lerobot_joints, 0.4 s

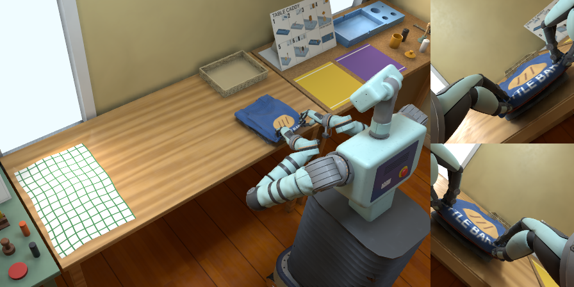R joints 22 31 -38 138 10 -84 80, 451 -84 64, 49 23 -84, 86 6 51, 4, tips 13 27 105, 19 42 106, 3 46 106. L joints 39 32 -59 135 14 -114 114, 441 51 64, 51 -15 -85, -86 -7 -51, 3, tips 13 -30 106, 19 -45 106, 3 -46 106. Torso joints 189. Base. Camera -445 1174 1491, 52 -44 -73, -60 -80 6
{"right_j1.pos": 21.7, "right_j2.pos": 30.5, "right_j3.pos": -38.2, "right_j4.pos": 137.6, "right_j5.pos": 9.5, "right_j6.pos": -84.5, "right_j7.pos": 79.7, "right_grip.pos": 5, "right_thumb_x.pos": 12.8, "right_thumb_y.pos": 27.3, "right_thumb_z.pos": 105.3, "right_index_x.pos": 19.0, "right_index_y.pos": 42.2, "right_index_z.pos": 105.5, "right_middle_x.pos": 3.4, "right_middle_y.pos": 46.4, "right_middle_z.pos": 105.8, "left_j1.pos": 39.2, "left_j2.pos": 31.7, "left_j3.pos": -58.7, "left_j4.pos": 135.1, "left_j5.pos": 13.6, "left_j6.pos": -114.0, "left_j7.pos": 113.6, "left_grip.pos": 4, "left_thumb_x.pos": 13.0, "left_thumb_y.pos": -29.7, "left_thumb_z.pos": 105.6, "left_index_x.pos": 18.8, "left_index_y.pos": -44.9, "left_index_z.pos": 105.9, "left_middle_x.pos": 3.5, "left_middle_y.pos": -46.0, "left_middle_z.pos": 105.9, "t1.pos": 189.0, "forward.pos": 0.0, "left.pos": 0.0, "turn_left.pos": 0.0}

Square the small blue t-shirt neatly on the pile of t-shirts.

{"right_j1.pos": 23.6, "right_j2.pos": 26.3, "right_j3.pos": -33.5, "right_j4.pos": 138.4, "right_j5.pos": 24.6, "right_j6.pos": -97.3, "right_j7.pos": 78.6, "right_grip.pos": 56, "right_thumb_x.pos": 12.9, "right_thumb_y.pos": 9.4, "right_thumb_z.pos": 104.8, "right_index_x.pos": 17.6, "right_index_y.pos": 66.5, "right_index_z.pos": 105.8, "right_middle_x.pos": 3.4, "right_middle_y.pos": 67.3, "right_middle_z.pos": 105.8, "left_j1.pos": 37.6, "left_j2.pos": 27.6, "left_j3.pos": -51.3, "left_j4.pos": 136.0, "left_j5.pos": 26.3, "left_j6.pos": -120.0, "left_j7.pos": 110.6, "left_grip.pos": 58, "left_thumb_x.pos": 12.8, "left_thumb_y.pos": -8.7, "left_thumb_z.pos": 104.3, "left_index_x.pos": 17.6, "left_index_y.pos": -69.1, "left_index_z.pos": 105.2, "left_middle_x.pos": 3.4, "left_middle_y.pos": -68.0, "left_middle_z.pos": 105.0, "t1.pos": 188.9, "forward.pos": 0.1, "left.pos": -0.1, "turn_left.pos": 0.0}
